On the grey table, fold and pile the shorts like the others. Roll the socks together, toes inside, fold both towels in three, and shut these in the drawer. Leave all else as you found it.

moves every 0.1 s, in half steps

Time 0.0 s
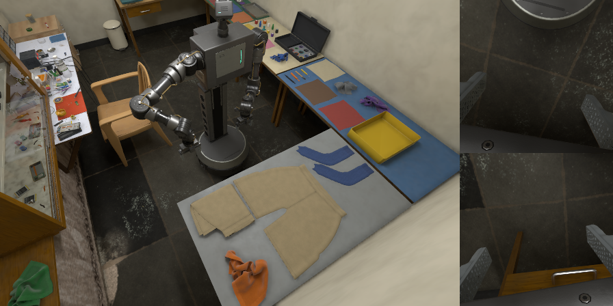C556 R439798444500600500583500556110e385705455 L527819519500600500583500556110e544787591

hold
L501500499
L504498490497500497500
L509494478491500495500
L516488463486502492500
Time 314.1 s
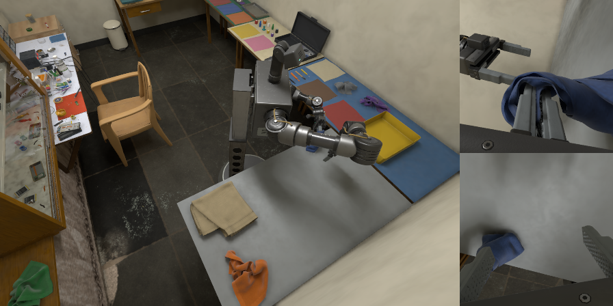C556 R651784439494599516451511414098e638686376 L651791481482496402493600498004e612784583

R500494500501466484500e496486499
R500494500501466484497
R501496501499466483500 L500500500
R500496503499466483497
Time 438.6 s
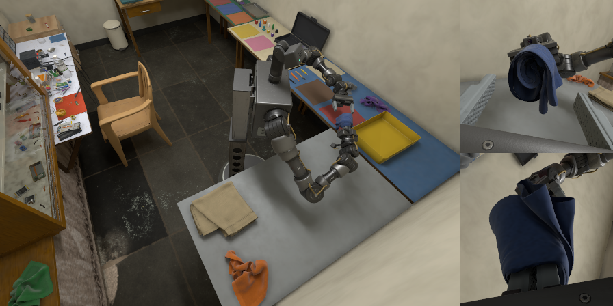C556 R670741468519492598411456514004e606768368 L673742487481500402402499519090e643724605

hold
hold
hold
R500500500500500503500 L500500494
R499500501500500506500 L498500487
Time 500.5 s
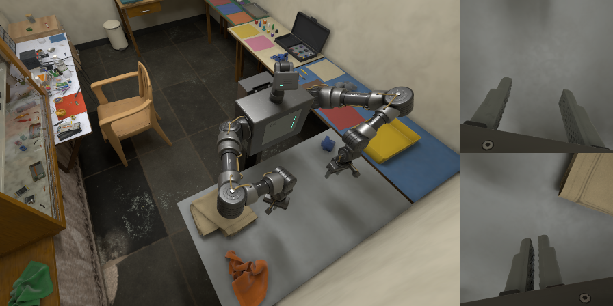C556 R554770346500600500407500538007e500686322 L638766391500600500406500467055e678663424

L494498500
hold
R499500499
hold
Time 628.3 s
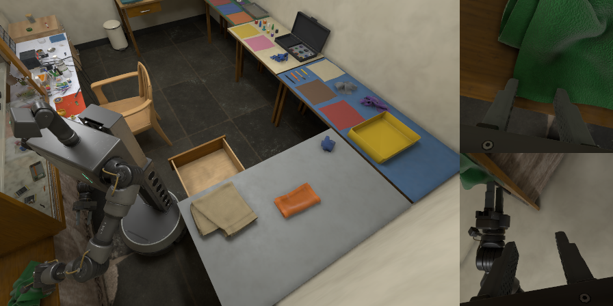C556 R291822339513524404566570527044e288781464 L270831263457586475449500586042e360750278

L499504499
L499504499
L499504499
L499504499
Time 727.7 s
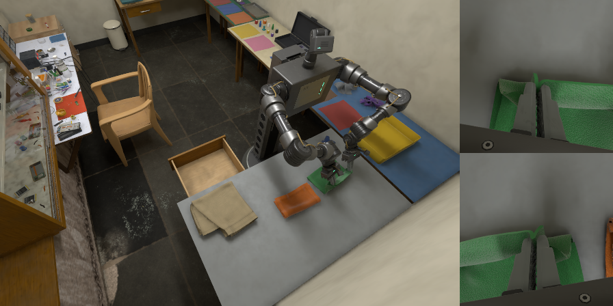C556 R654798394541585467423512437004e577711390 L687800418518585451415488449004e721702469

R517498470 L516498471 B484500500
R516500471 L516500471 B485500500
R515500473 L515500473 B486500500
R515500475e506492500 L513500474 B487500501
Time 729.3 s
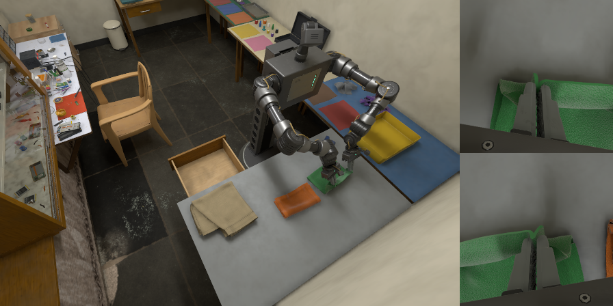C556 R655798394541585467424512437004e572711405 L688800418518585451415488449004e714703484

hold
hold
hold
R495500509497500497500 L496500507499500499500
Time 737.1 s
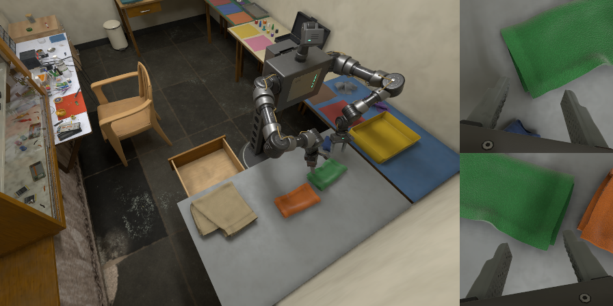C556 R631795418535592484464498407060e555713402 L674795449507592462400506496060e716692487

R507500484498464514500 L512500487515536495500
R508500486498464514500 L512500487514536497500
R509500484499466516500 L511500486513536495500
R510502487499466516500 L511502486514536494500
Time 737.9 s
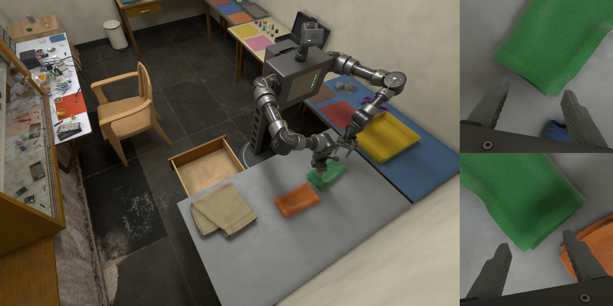C556 R634796412519598497514494401060e565707403 L678796443498598481412507546060e717691488

R514506485498466514500 L511506486514536494500
R512506487498466514500 L508504483514536494500
R511506486499466516500 L508504483514536494500
R514506485499464516500 L508506483514536494500
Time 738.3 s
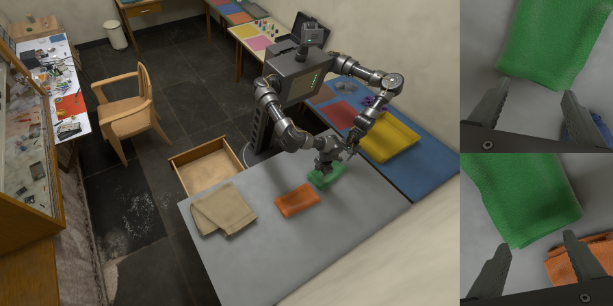C556 R637797409509600500538496407060e574705406 L680797440498600491426505567060e712691484

R515506487498466514500 L511506483513534495500e472510480
R511504488498472511500 L508506486511528497500e481514485
R508502491500480508500 L504504490508520497500e486512489
R504502496500488506500 L501502496504512498500
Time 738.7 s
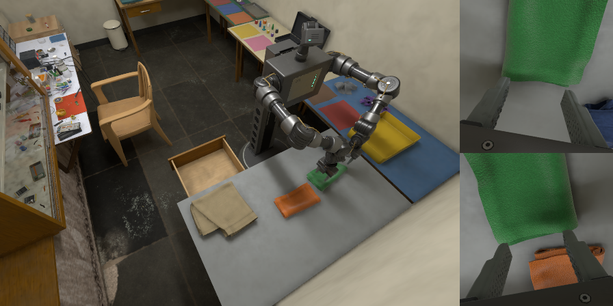C556 R639798407502600500555499416060e583704409 L682798437500600499440501580060e708693481

L500500497501504499500
hold
hold
hold
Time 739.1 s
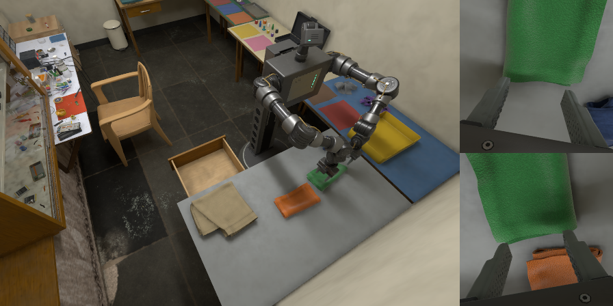C556 R639798407500600500558500418060e584704410 L682798436500600500443500582060e707693480

R500508500 L499508501
R500518500 L497518503
R501532501 L496532504
R503540500 L494540503
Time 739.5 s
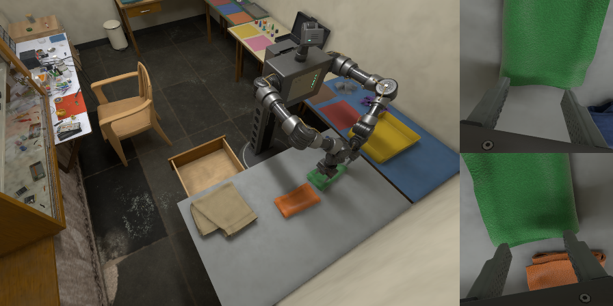C556 R640803407500600500558500418060e585706410 L681803437500600500443500582060e707696480

R501546501 L496546502
R500546500 L499544501
R500546500 L500546503
R500542500 L500544500
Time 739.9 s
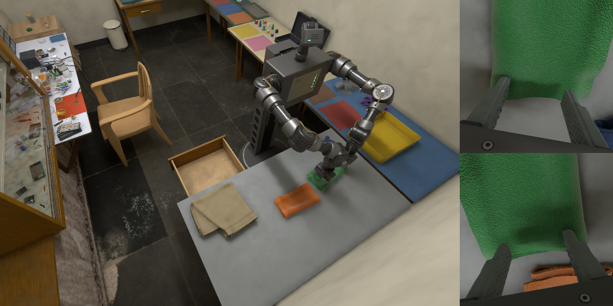C556 R640812407500600500558500418060e586712411 L681812437500600500443500582060e706703479

R500536500 L500536500e501540501
R500526500e504512504 L500526500e504536504
R500514500 L500514500
R501504501
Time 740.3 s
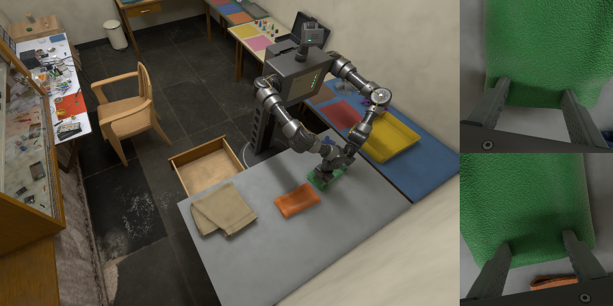C556 R640817407500600500558500418060e587716412 L681817437500600500443500582060e706709479

hold
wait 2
R500500500
R500502500 L500504500
R500506500 L500506500
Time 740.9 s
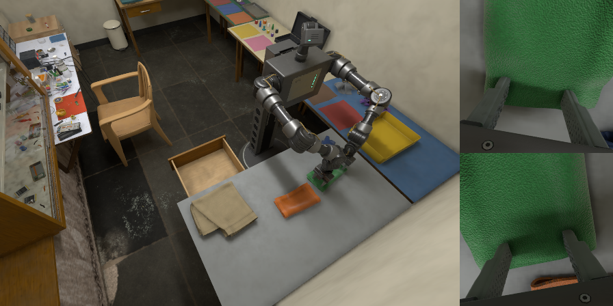C556 R640817407500600500558500418060e588716412 L681817437501600500443501582060e706709479

R500508500 L499506501
R500508500 L500506500
R500506500
R500506500
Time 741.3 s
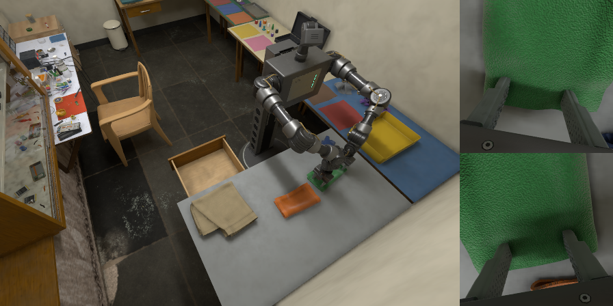C556 R640818407500600500558500418060e588717412 L681817437501600500443501582060e706710479

L499506501
hold
R500506500 L500506500501500501500
L500506500
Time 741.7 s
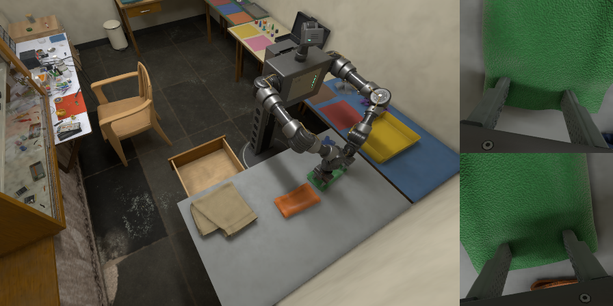C556 R640818407500600500558500418060e588717412 L681818437501600499442501582060e706710479

hold
R500506500
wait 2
R500506500501500499490 L500506500501500501490
R500506500501500499490 L500508500501500501490
R500506500500500500490 L500508500500500500490
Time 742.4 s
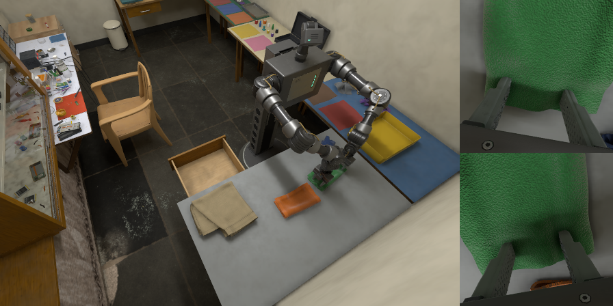C556 R640818407501600500558499418050e587717412 L681818437500600500442500582051e706710479

R500508500501500501490 L499506501500500500490
R500506500501500501490 L499506501501500501490
R500506500500500500490 L499508501501500501490
R500508500500500500490 L500508503501500501490
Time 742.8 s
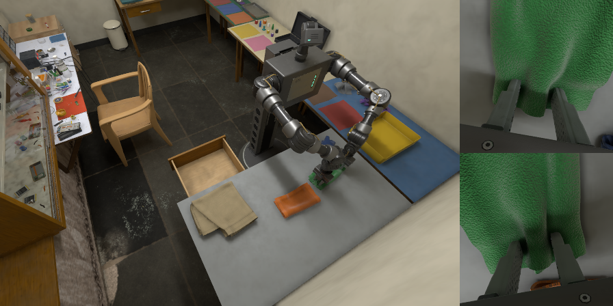C556 R640818407501600500558499418031e588717412 L681818437500600499442501582037e706710479

R499508499500500500490 L500506503503500500490
R499506499501500501490 L500508503503500500490
R499506499501500501490 L501508501501500501490
R500508500501500501490 L500508503501500501490
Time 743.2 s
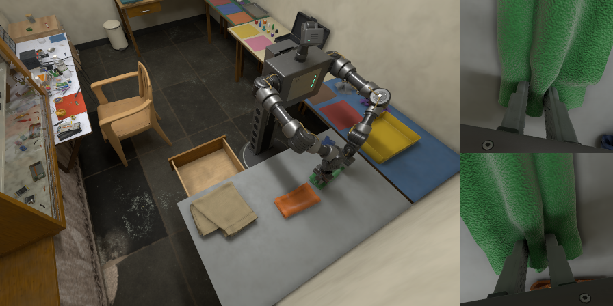C556 R640818407500600500558500418022e588717412 L681818437500600499442501582019e706710479

R499508501500500500490 L500508503501500501490
R499508501500500500492 L500508503503500500492
R497508500500500500492 L500508500503500500493
R497508500501500501493 L500508500501500499493
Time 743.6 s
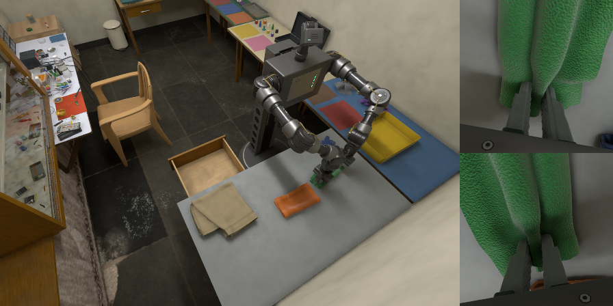C556 R640818407501600499558499418013e587717412 L681818437500600500443500582013e706710479

R497508500501500501493 L501508501500500500493
R497508500501500501494
hold
hold
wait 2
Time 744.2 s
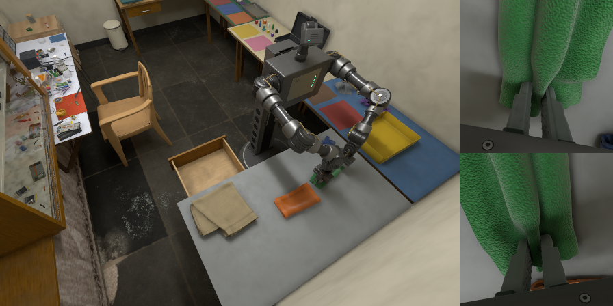C556 R640818407501600499558499418012e587717412 L681818437500600499443501582013e706710479

hold
R497508500
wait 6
L500508500
hold
hold
R499498499 L501498501
R499488499 L501486501
R499472499 L500472500503500500500
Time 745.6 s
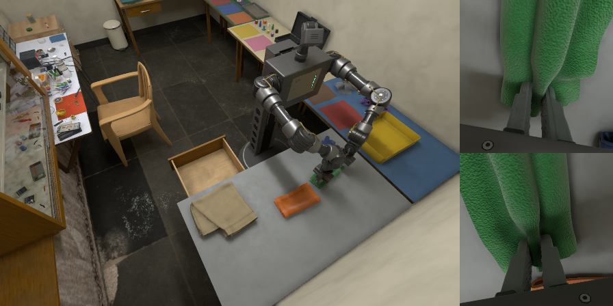C556 R640817407500600500558500418012e587716412 L681816437500600499443501582012e706709479

R499460499501502501500 L500460500
R499454501 L500452500
R499452501 L500452503
R497452503 L499452504
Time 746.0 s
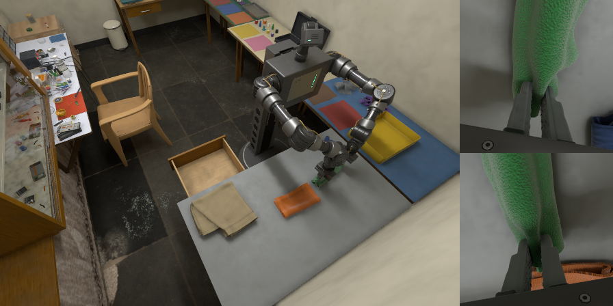C556 R640808407500600500557500418012e586710410 L681808437500600500443500582012e707703480

R497452503 L497454506
R496454507 L496454507
R495454509 L493454507
R492454512 L493454510
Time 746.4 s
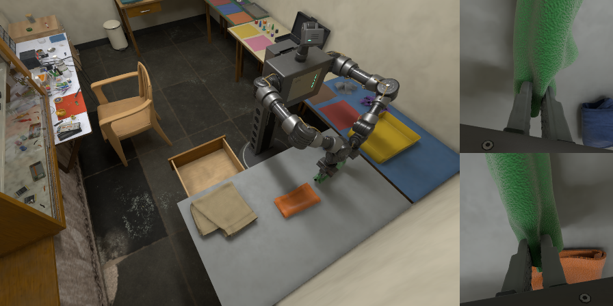C556 R639798408500600500557500418012e584703409 L680798438500600500443500582012e709696481

R490454513 L492454512
R489454514 L489454514
R489456514e493456502 L489454517
R488456516e492448503 L489456517
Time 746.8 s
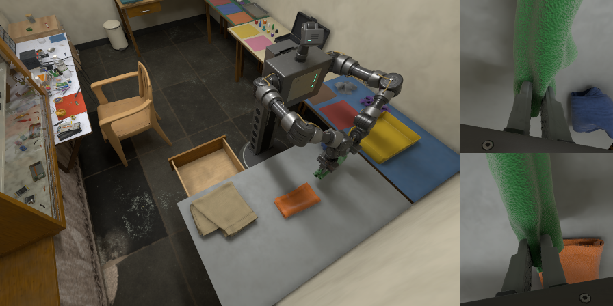C556 R637789411500600500557500418012e581696409 L678789441500600500443500582012e710689483

R488456519 L489456517501498501500
R489464517 L491464516
R492474512501500501500 L492474512
R495486506 L493488507
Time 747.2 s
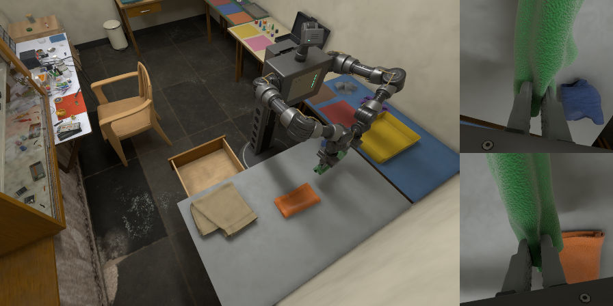C556 R635782414500600500557500418012e579689409 L676782444500600501442499582012e711684485

hold
L501500501
hold
hold
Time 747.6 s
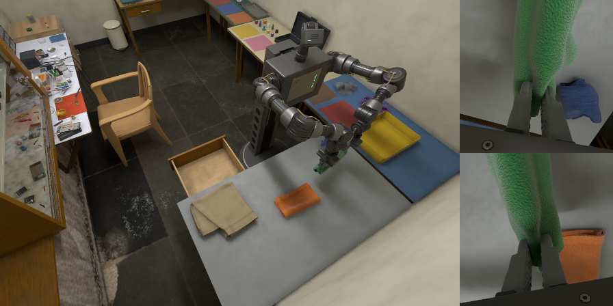C556 R635781414500600501557501418012e579689409 L676781444500600501442499582012e711683485

hold
B498500500
B491500500
B481500500
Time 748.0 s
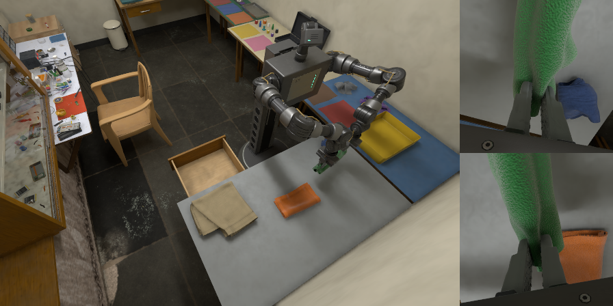C556 R634782416499600501557501418012e578689410 L675782446499600501442499582012e710683487

B470500500
B461500500
B453500500
B446500500
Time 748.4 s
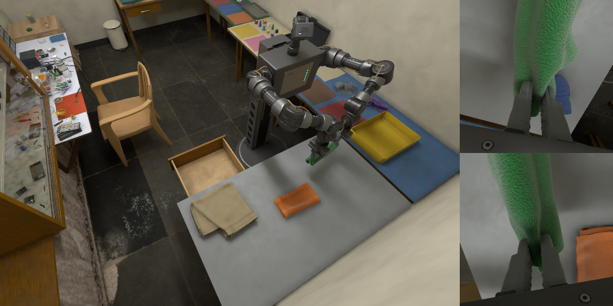C556 R626781429500600501557501418012e570689425 L667781460500600501442499582012e702683501

B442500501
B437500501
B433500500
B433500500
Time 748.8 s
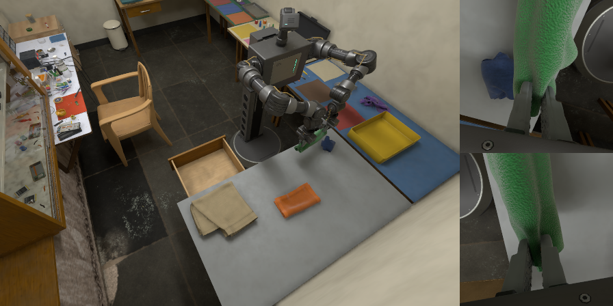C556 R611781457500600501557501418012e556689448 L652781487500600501442499582012e689683525

B434500500
B435500501
B438500501
B445500500
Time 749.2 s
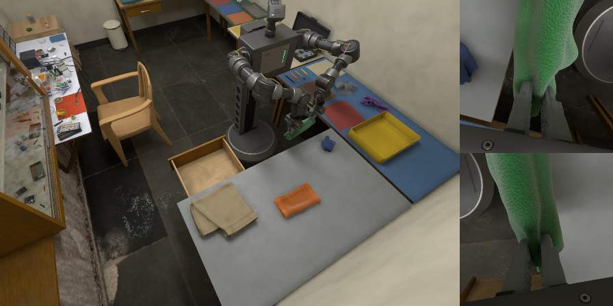C556 R597781481500600500558500418012e542689473 L638781511500600501442499581012e675683550

B451500500
B458500500
B467500500
B477500500
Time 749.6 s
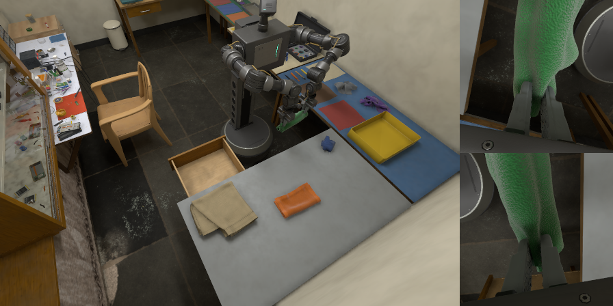C556 R588781496500600500558500418012e533689489 L629781526500600500442500581012e665683566

B487500500
B495500499
B500500495
B501500487
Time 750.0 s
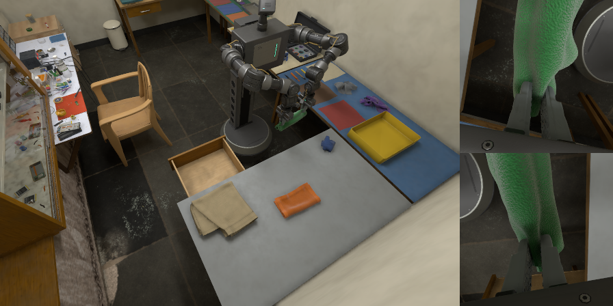C556 R586781497500600501557501418012e531689492 L628781527500600501443499582012e663683568

B501500478
L496498502 B502500470
B502500464
L497500497501502499500 B502500457
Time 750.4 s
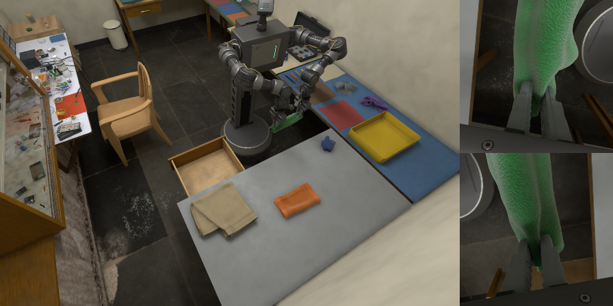C556 R574781493500600501549501413012e520689493 L618781519500600501451499587012e658683558

R499500499 B502500452
R497500500500502500500 B503500446
B503500439
R497500500 B503500433
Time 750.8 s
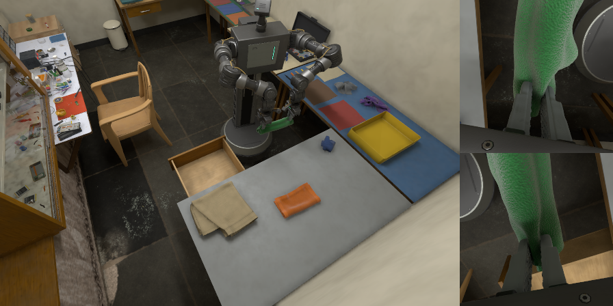C556 R551781489500600501533501406012e499689498 L598781506500600501467499594012e645683539

B503500429
B504500427
B504500423
R499498501500504500500 B504500420
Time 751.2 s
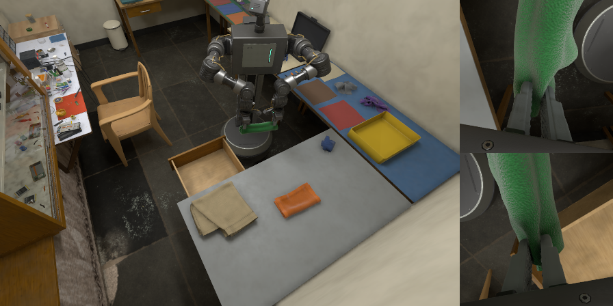C556 R519781490500600501510501401012e471689510 L570781496501600501489499599012e624683517

L499498501 B504500419
B504500418
B504500418
L501500501499502501500 B504500418
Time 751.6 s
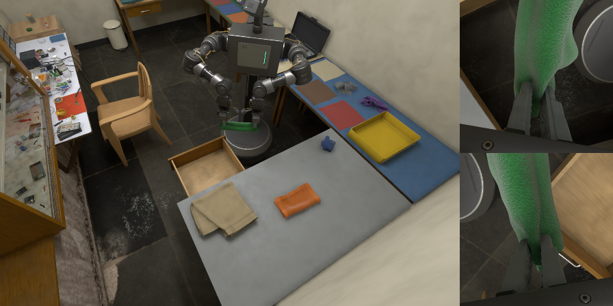C556 R491781497500600501488501401011e445689531 L541781492501600501511499599012e595683500

B504500418
L500500500500502500500 B504500420
B504500423
B504500425
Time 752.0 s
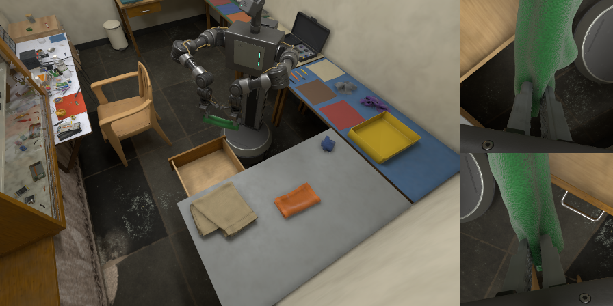C556 R458781515501600501461501408011e426689556 L506781496501600501538499593011e563683490

R500500500 L501498501 B504500431
B503500434
B503500440
B503500446
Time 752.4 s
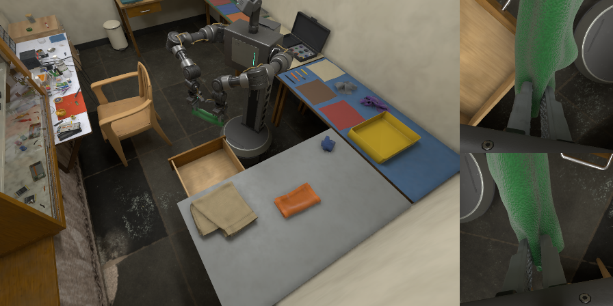C556 R439781533501600501444501417011e415689580 L482781505501600500555499583011e536683488

L503500500 B503500452
R501500499 B502500459
R501498499501500501500 B502500465
R503498500 B501500472
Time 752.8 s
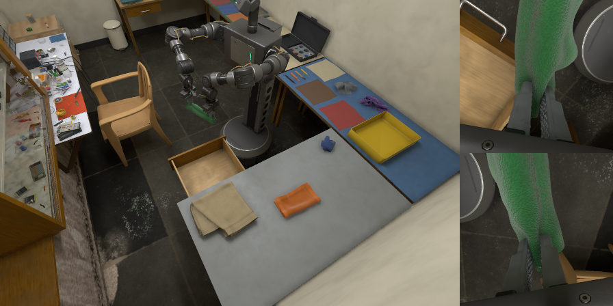C556 R429781545501600501435501424011e410689597 L468781513501600500565499576011e518683489

B501500480
R501500499 L504498498 B501500488
R503500497
L503500497 B506500499
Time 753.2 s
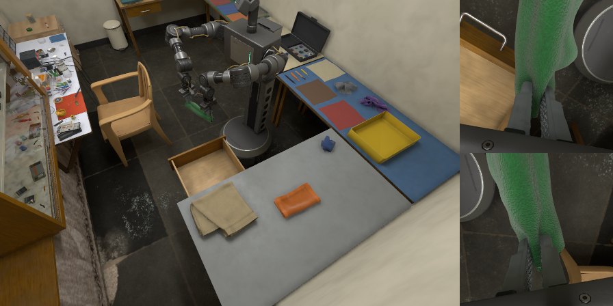C556 R427781548500600501433501426011e410689602 L465781515501600500567499574011e513683490

B517500500
B529500499
B540500498
B548500497
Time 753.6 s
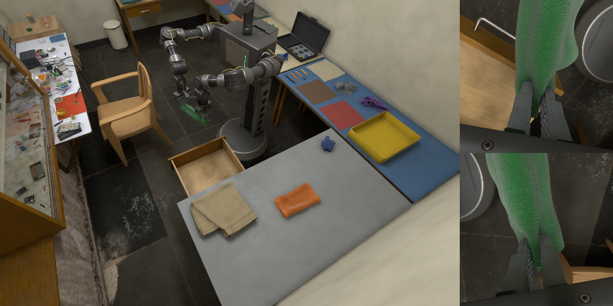C556 R419781541500600501433501426011e401689594 L457781508501600500567500574011e505683482

B555500497
B560500497
B563500497
B562500497
